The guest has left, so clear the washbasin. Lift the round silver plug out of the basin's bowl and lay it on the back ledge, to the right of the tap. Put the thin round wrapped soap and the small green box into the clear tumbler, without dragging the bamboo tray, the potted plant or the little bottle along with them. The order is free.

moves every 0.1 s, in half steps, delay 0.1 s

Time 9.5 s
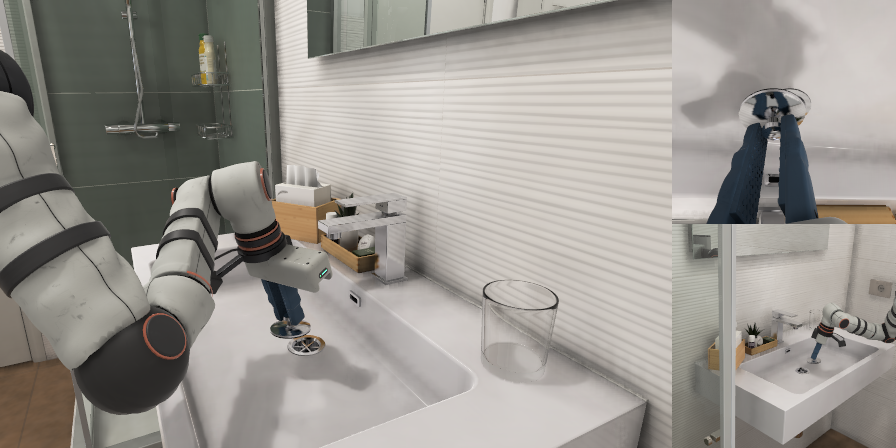C516 R488581403520596518420505560018e464552330

R572458477482530495500
R577456477486532496500
R582456480492532496500
R589454488499530492500
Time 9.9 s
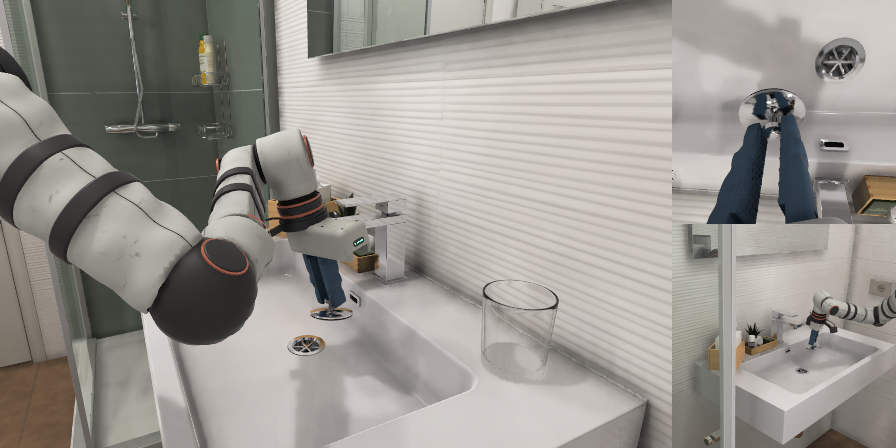C516 R507571398524597500439515577018e482534333

R594454497505528490500
R597460507513526489500
R598468511518524490500
R590480511520522491500
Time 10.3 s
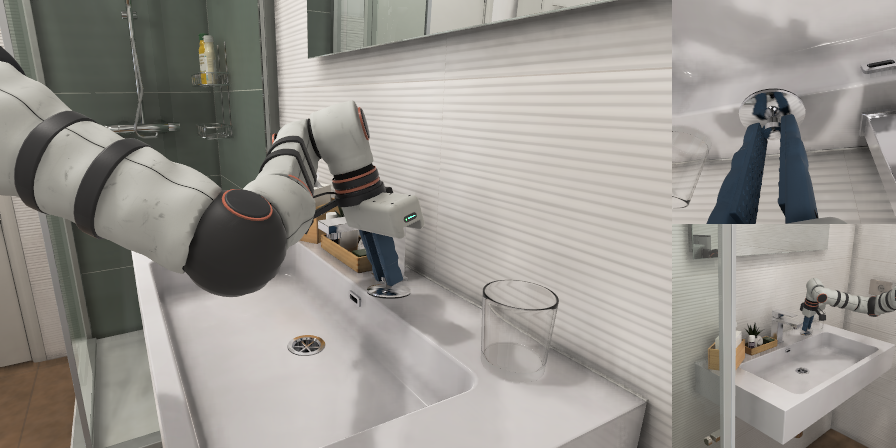C516 R529562398530595503456511589018e485528337

R575494512520518496500
R551512509516512499500
R530528507510508499500
R512540505504504499500
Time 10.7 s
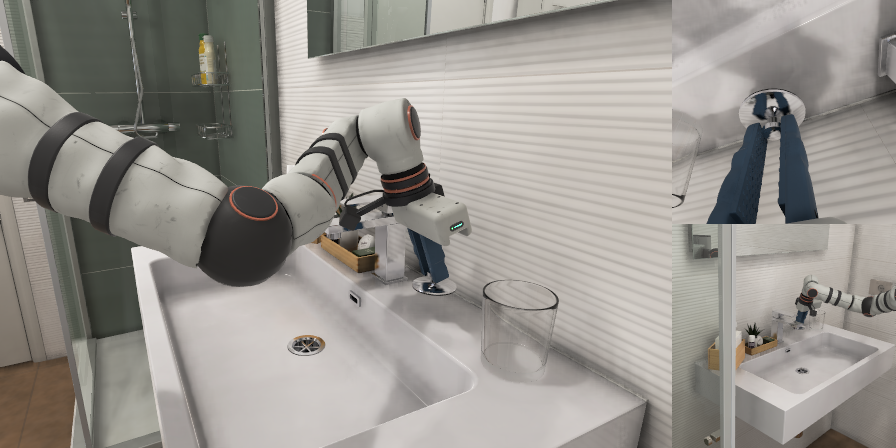C516 R542564400530595511466500594018e485530341

R503544503
R499538503
R498526501
hold
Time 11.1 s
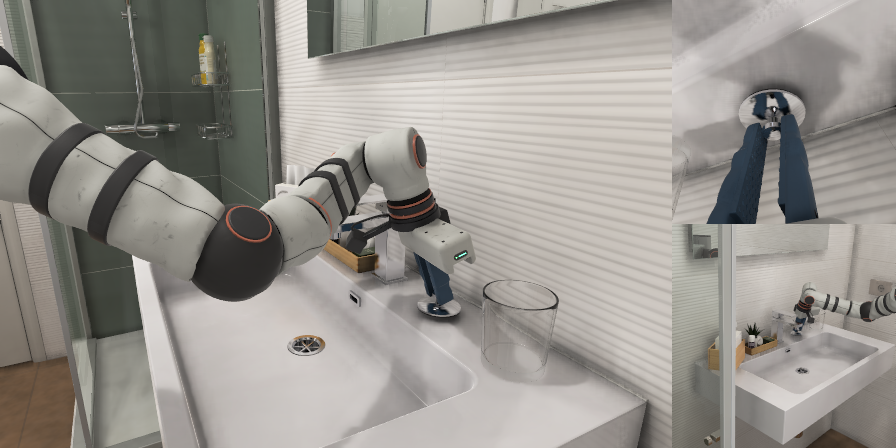C516 R543573401531595511467500594018e483534343

R496502499
hold
hold
R498500501500500500525
hold
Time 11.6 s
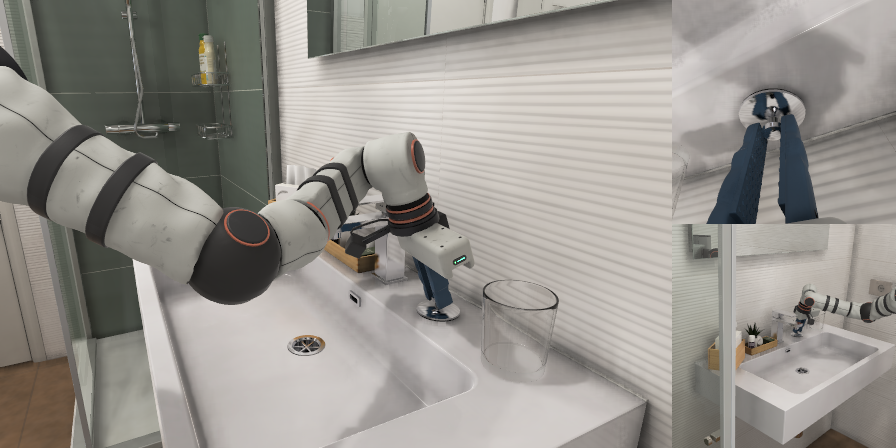C516 R542573401531594511467500594018e482534343

hold
hold
hold
R497498499
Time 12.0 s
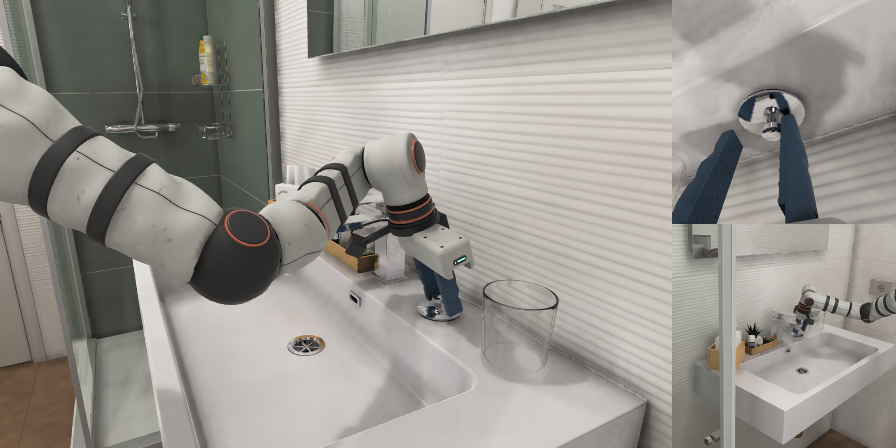C516 R542573401531595511467500594043e482534343

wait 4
R497498499
hold
R497498499
hold
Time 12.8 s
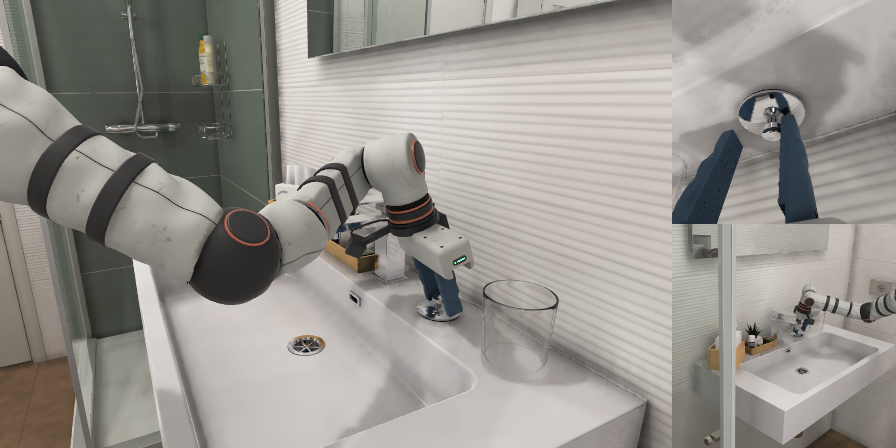C516 R542573400531594511467500594043e482534343

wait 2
R496482501
R495462504
R493442504503506501500
R490428507506518500500
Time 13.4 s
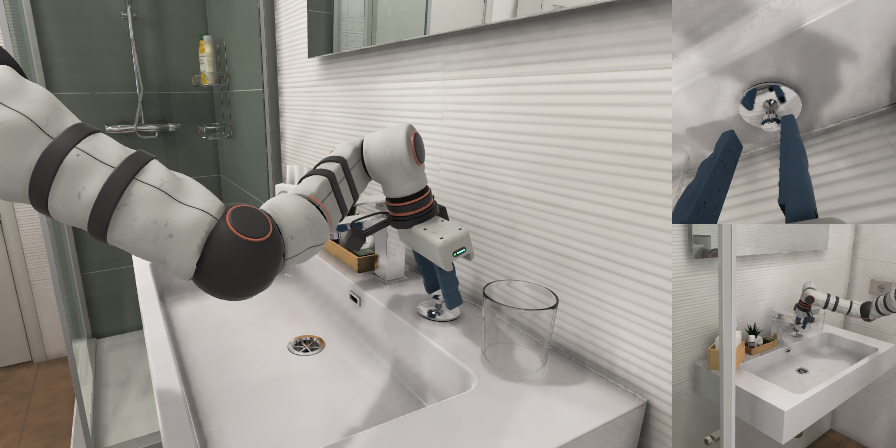C516 R542569401531594511467500594043e483533343

R485416526518536498500
R481408546531552498500
R476406562541558504500
R473408572549556508500
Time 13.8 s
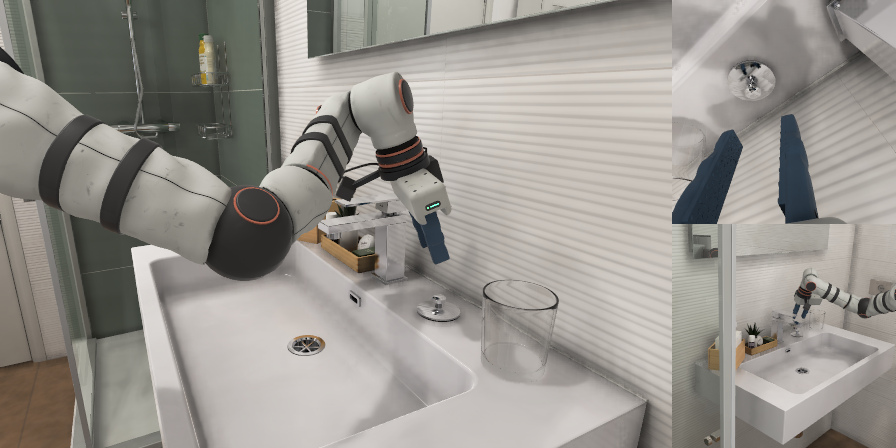C516 R539549408536592517498483599043e484530351

R469414579552554513500
R466420582554554518500
R462436586552552525500
R459456582546548532500
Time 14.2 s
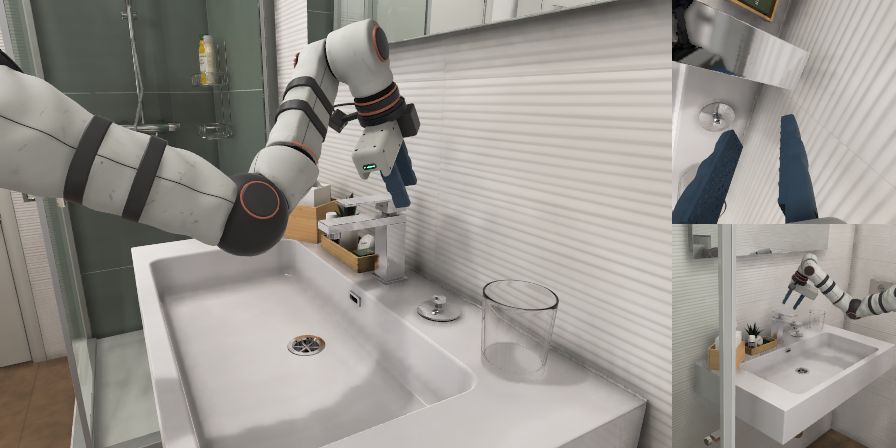C516 R533532423537587534535453581043e482529363

R459486576534544533500
R463516567523538533500
R468550557511532528500
R474576548500528521500
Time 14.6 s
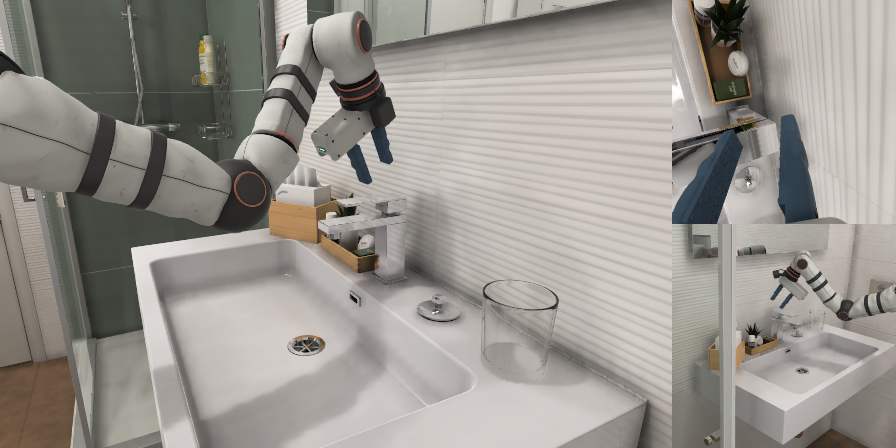C516 R524530441529585544573451547043e472529380

R482588542494522514500
R490588535492516507500
R500576527494510502500
R505562523
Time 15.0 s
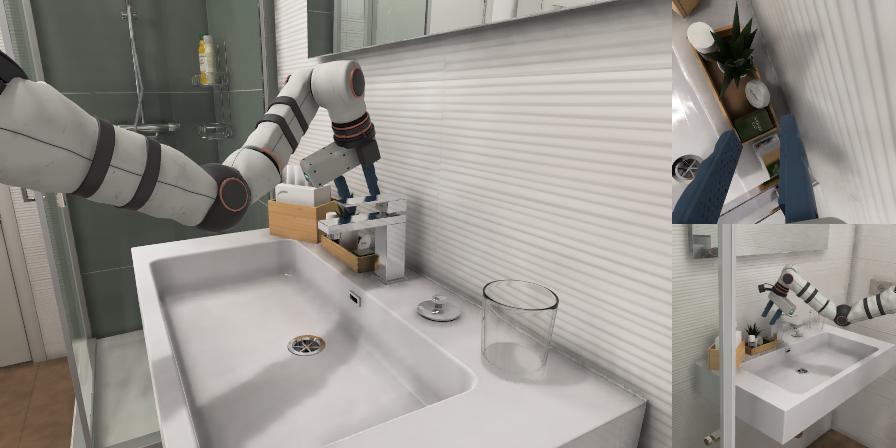C516 R521550450527589536584460536043e465531386

R508544518
R506530513
R502516506
hold
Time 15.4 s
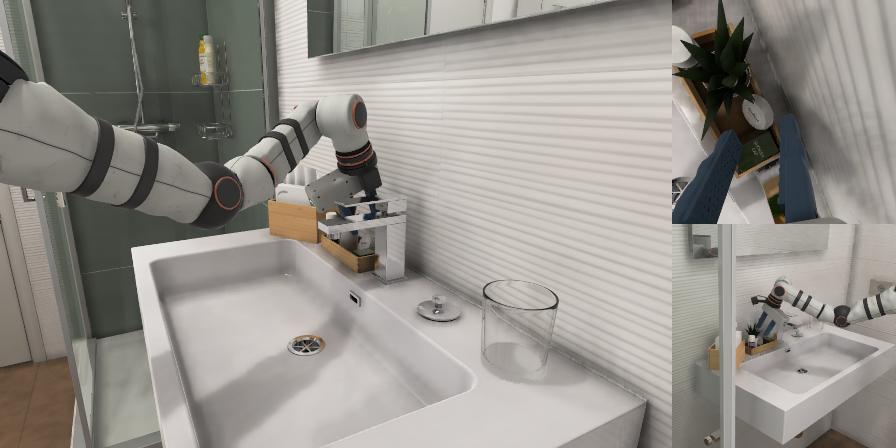C516 R523559454527589535585460535043e464530388

hold
hold
R501512502
R504526507497502499500
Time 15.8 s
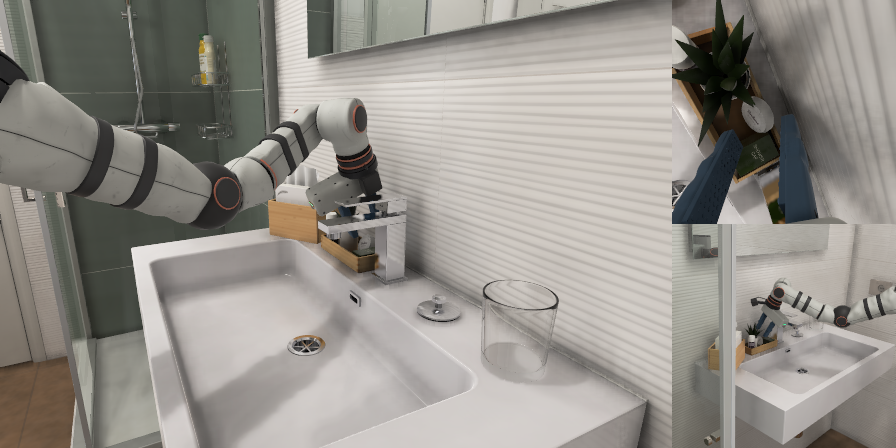C516 R524560454527589535585460535043e464530388

R502532508
R502530506
R501526504
R499520503
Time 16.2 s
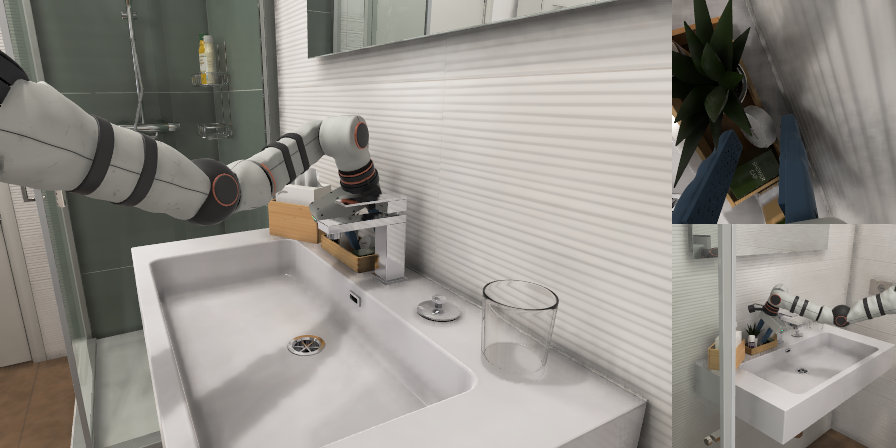C516 R525567456528590534585460535043e463529389

R497510499
hold
R497498499
hold
hold
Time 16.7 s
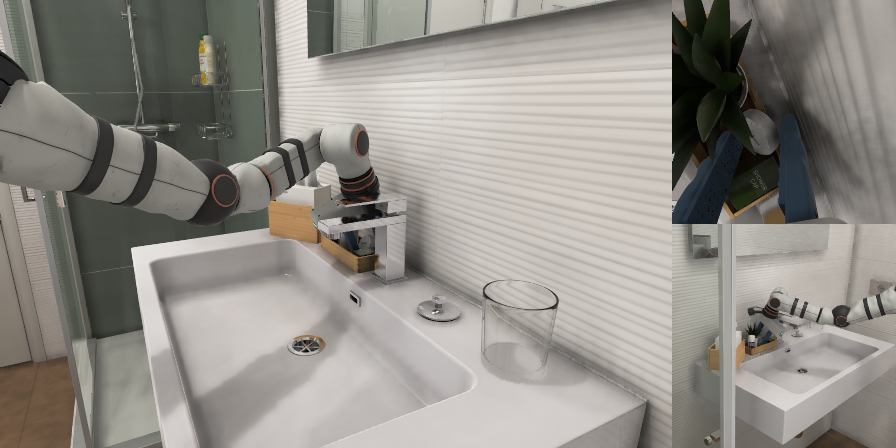C516 R525569456528590534585460535043e463529389

R490496495500500500487
R480496492
R477498488502500499500
R477500488
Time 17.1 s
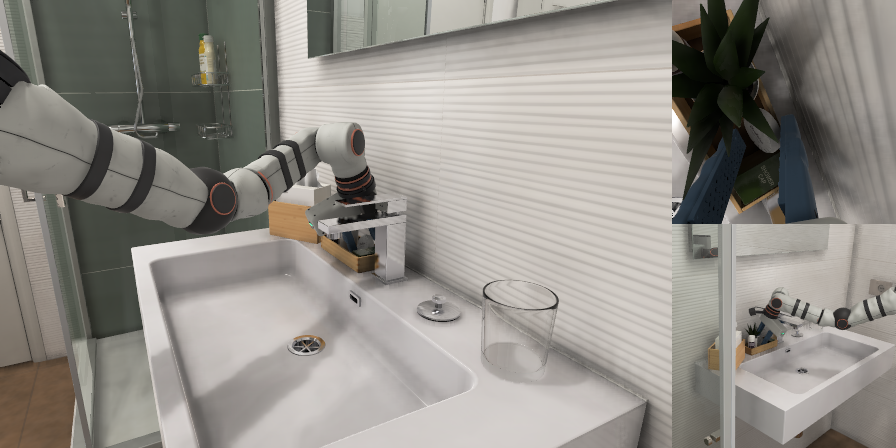C516 R522569455528590534585460535031e462532388

R482504491
R486508496
hold
hold
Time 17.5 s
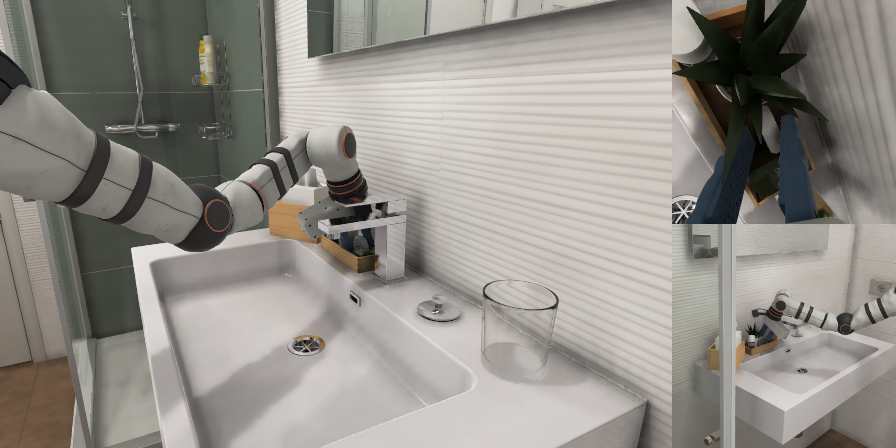C516 R519570454528589535585460535030e461537385

hold
R497498499500500500477
hold
hold
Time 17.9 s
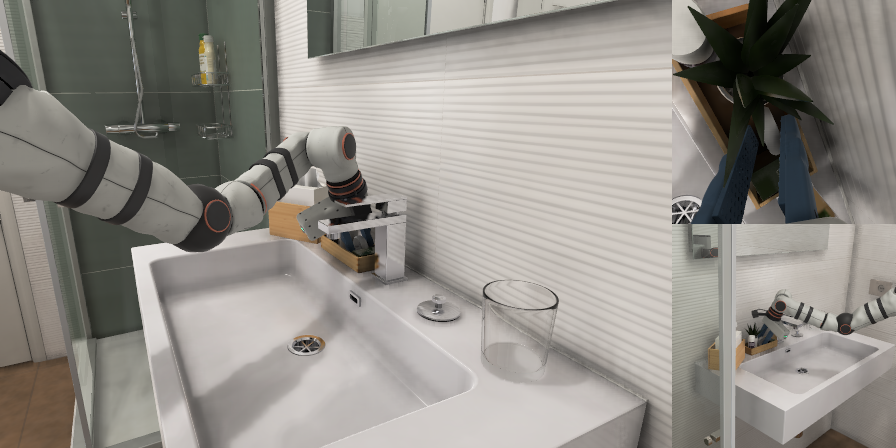C516 R519570454528589535585460535013e461537385

hold
hold
hold
R497486497
R496474493
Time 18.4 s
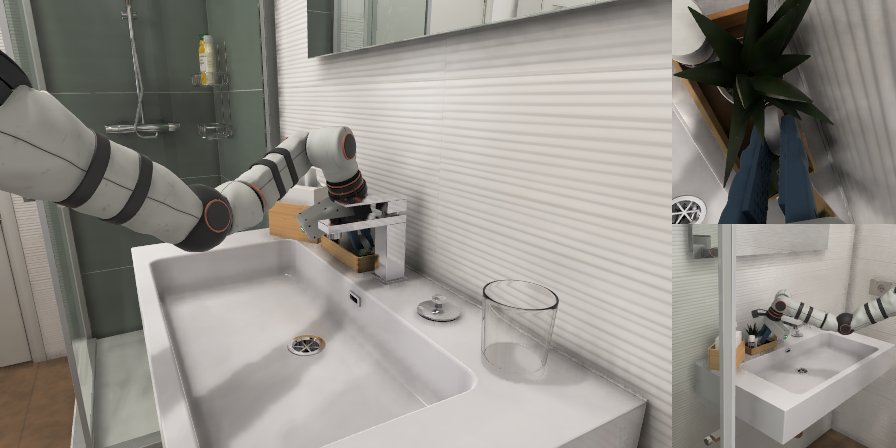C516 R519569454528589535585460535012e461537385

R494462489
R496454487
R497448484
R496448482
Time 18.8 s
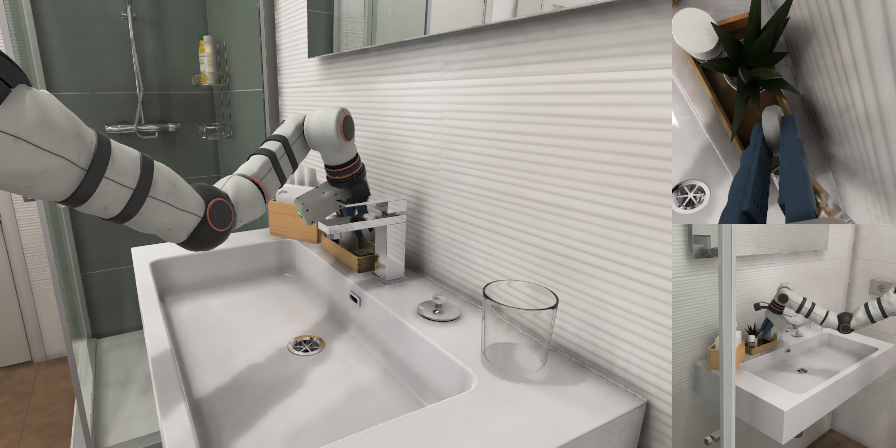C516 R519560451528589535585460535012e462536384

R495460485
R497474490
R498486494
R499494496
